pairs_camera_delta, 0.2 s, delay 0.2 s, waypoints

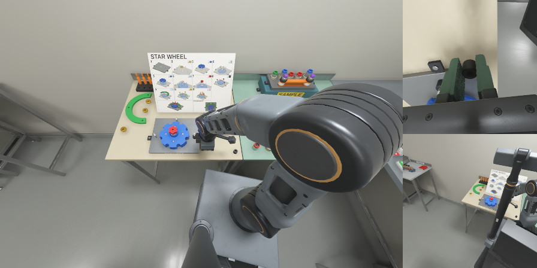R 26 54 637, 0 50 87, 0 87 -50, 19. Base. Head 12 60. Camera 638, 0 -50 -87

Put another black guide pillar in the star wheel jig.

position x=-86 y=-40 z=-22 rotation rx=+0.1 ry=-0.3 rz=+0.1 grip=-19
